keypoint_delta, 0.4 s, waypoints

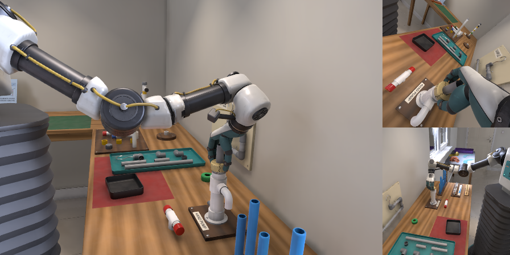R 95 317 792, 0 100 0, -46 0 89, 45, tips 15 17 124, 22 78 125, 4 77 125, -13 70 122, -27 72 109. Base. Camera 1313, 1 26 97, 100 -3 0

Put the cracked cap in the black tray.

R501499501504500519496501477t501521496i499486498m500492498r500500500l500500500 B500500500
